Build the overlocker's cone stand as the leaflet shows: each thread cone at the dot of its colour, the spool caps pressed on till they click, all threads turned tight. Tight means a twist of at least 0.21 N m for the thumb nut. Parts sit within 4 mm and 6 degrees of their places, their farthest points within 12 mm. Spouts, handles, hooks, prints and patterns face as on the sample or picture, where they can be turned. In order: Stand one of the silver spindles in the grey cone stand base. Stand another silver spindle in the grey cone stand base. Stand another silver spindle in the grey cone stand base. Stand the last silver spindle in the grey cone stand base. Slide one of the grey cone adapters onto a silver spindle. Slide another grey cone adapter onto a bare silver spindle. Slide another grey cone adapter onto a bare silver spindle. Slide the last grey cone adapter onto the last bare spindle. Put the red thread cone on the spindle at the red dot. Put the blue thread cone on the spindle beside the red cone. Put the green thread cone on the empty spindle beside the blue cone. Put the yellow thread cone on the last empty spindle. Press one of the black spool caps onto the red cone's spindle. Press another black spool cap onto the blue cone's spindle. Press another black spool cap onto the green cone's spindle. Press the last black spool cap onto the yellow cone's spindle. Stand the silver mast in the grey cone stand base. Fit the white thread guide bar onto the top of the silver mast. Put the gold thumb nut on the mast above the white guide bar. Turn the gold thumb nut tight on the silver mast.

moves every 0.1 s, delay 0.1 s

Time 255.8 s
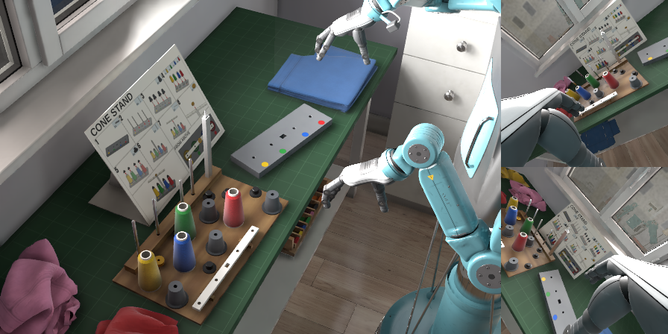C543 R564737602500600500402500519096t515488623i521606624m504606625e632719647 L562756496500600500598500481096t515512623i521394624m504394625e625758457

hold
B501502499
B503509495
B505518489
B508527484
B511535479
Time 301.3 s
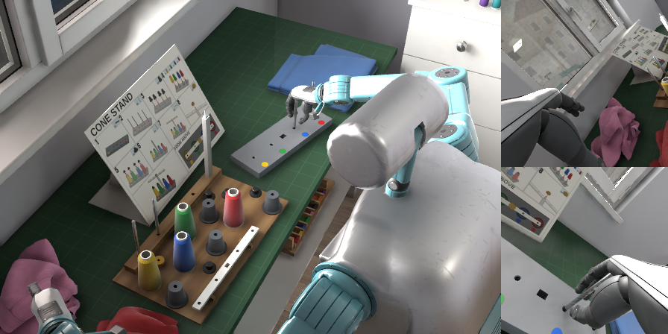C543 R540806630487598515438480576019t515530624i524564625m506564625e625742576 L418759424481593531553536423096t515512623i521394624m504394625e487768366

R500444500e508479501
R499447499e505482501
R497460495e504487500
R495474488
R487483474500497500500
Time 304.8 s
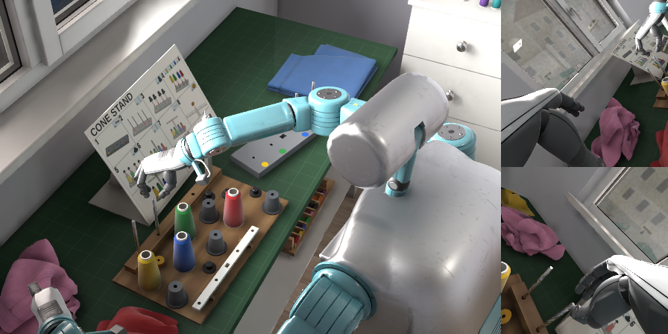C543 R450782527481598502402481511019t515530624i524564625m506564625e551740552 L418759424481593531553536423096t515512623i521394624m504394625e487768366

R500517501i500496500m500496500
R500510500t500504500i500495500m500496500
Rt500503500i500495500m500496500
Rt500503500i499495500m500496500
Rt500504500i499495500m500495500
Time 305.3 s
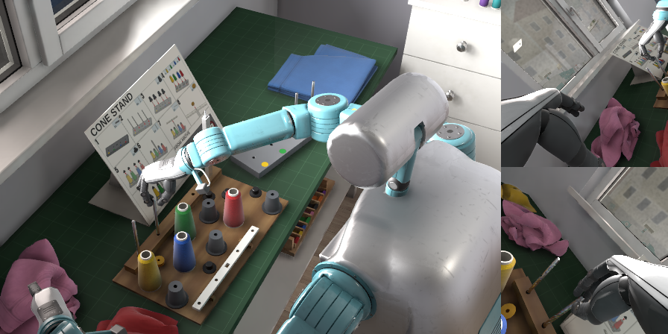C543 R450788527481598502402481511007t515536624i524557625m506558625e551744551 L418759424481593531553536423096t515512623i521394624m504394625e487768366

Ri500495500m500495500
Rt500504500i500495500m500495500
Rt500501500i500499500m500500499
Rt500503499i499499499m500500499
Rt500504498
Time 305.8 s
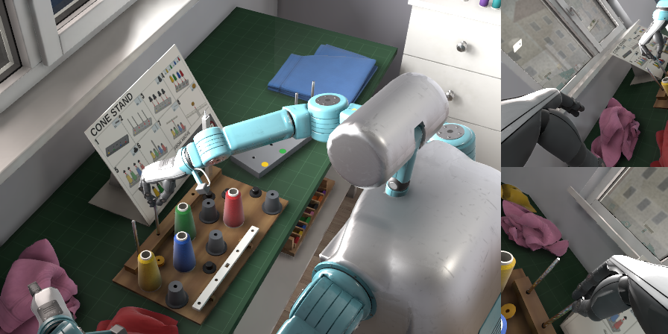C543 R450787527481598502402481511000t515538625i524552626m506554625e551743551 L418759424481593531553536423096t515512623i521394624m504394625e487768366

Rt500505498i499497499m500496499
Rt500504499
hold
R500499500
R500496500m500498499
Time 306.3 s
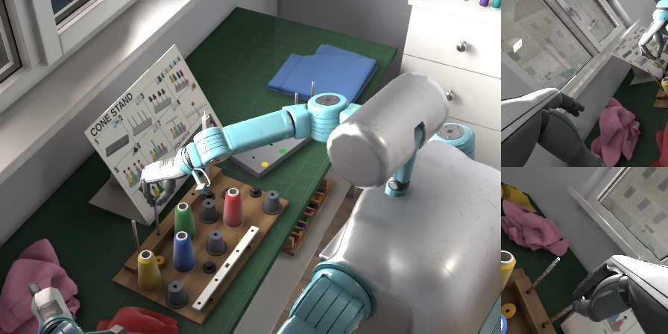C543 R450787527481598502402481511000t515538624i524552625m507553625e551744551 L418759424481593531553536423096t515512623i521394624m504394625e487768366

R500489500
R500482500
R500480500e499486503
R500481500
R500488501
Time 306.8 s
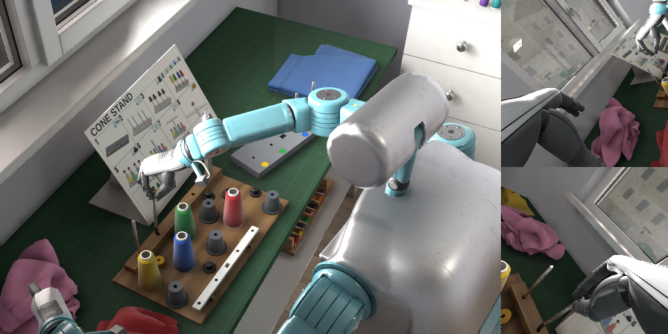C543 R450780527481598502402481511000t515538624i524552625m507554625e550740552 L418759424481593531553536423096t515512623i521394624m504394625e487768366

hold
hold
hold
R507496507
R514490516500501500500
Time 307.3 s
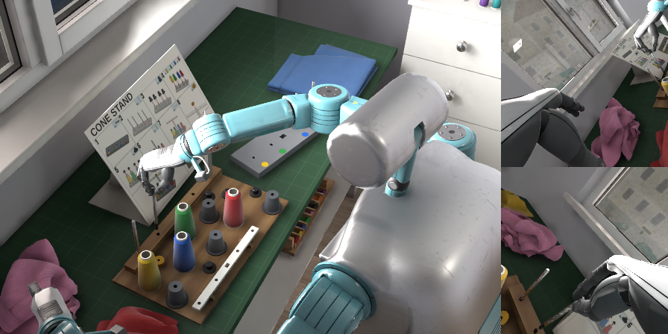C543 R450778527481598502402481511000t515538624i524552625m507554625e550738552 L418759424481593531553536423096t515512623i521394624m504394625e487768366

R522482527500504500500
R527476533500507500500
R531473537500509500500
R533473538500510500500e531485525
R534478540500510500500e532486523
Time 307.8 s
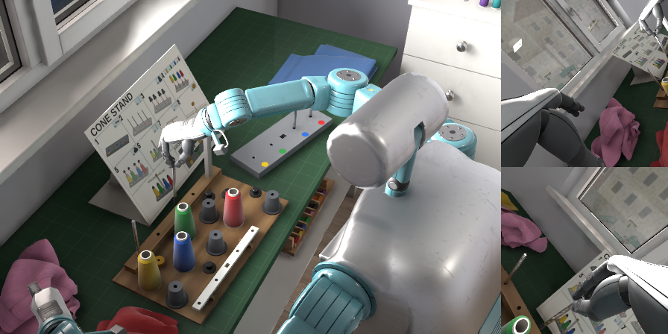C543 R463768543481598504404480521000t515538624i524552625m507554625e561735563 L418759424481593531553537423096t515512623i521394624m504394625e487768366

R534481541500509499500e534489521
R535486542500509499500e535493518
R536490543500510500500e536495516
R536496543500510500500
R536501543500509499500
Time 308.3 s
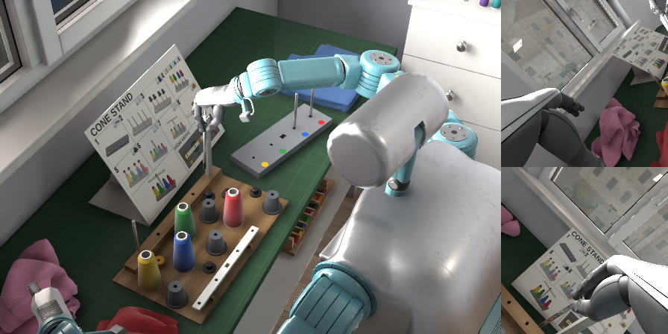C543 R481760565481598507409480537000t515538624i524552625m507554625e579730574 L418758424481593531553537423096t515512623i521394624m504394625e487768366

R536506543500509499500
R536510543500510500500t501505499i500499500m499497499
R535516542500510500500
R534519541500510500500e535502504
R532523538500509499500t500504499i499497499m500498499e531503502
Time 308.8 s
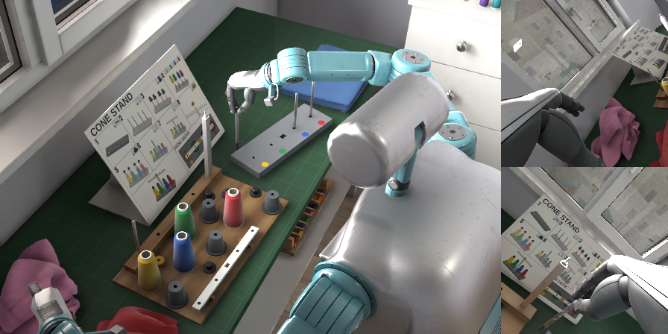C543 R500765587483598510417481552000t516539624i524553626m506553625e599732578 L418759424481593531553537423096t515512623i521394624m504394625e487768366

R530524536500509499500e527506500
R527526533500508500500e523507499
R524524529500507500500
R520521524500505500500
R516515520500503500500
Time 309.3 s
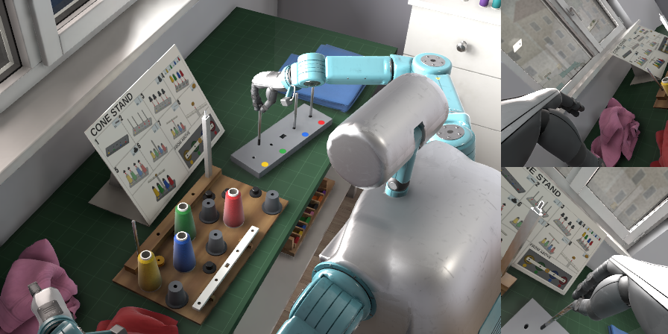C543 R514777604485598512425481563000t516539625i524552626m506553625e612735579 L418759424481593531553536423096t515512623i521394624m504394625e487768366

R512510514
R508506510
R505503505
R502501503
hold
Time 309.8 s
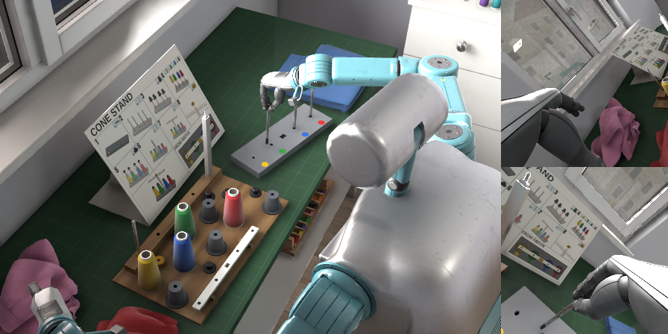C543 R519781610485598512426481565000t516539624i524552626m506553625e617736578 L418759424481593531553536423096t515512623i521394624m504394625e487768366

hold
hold
R503500500
R505501501
R506501502
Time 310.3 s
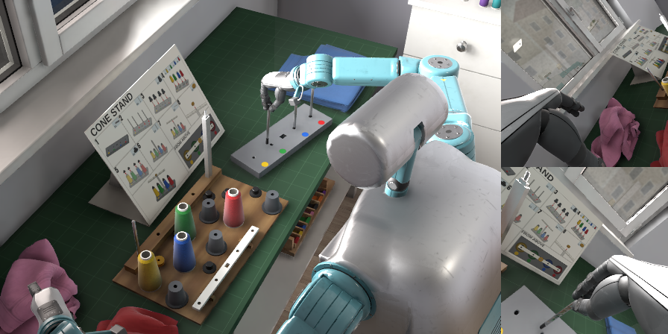C543 R520782610485598512426481565000t516539624i524552626m506553625e617736578 L418759424481593531553536423096t515512623i521394624m504394625e487768366

R505501502
R505502502
R505502502
R504503501
R501504500
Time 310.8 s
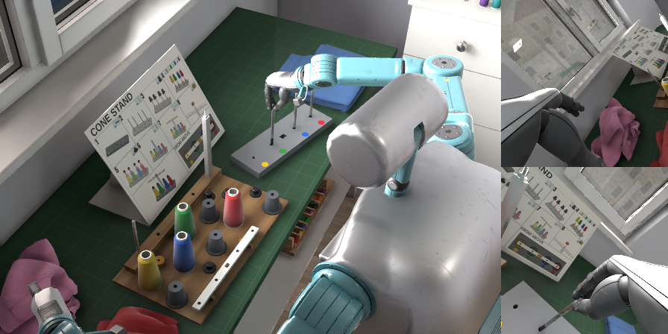C543 R522782611485598512426481565000t516539624i524552626m506553625e620736578 L418759424481593531553536423096t515512623i521394624m504394625e487768366

R500504500
R500504501
R499505502t500503499i500499499m500499500
R498507502t500500499i500501499m500502500
R498513502t500499500i500503500m500503500
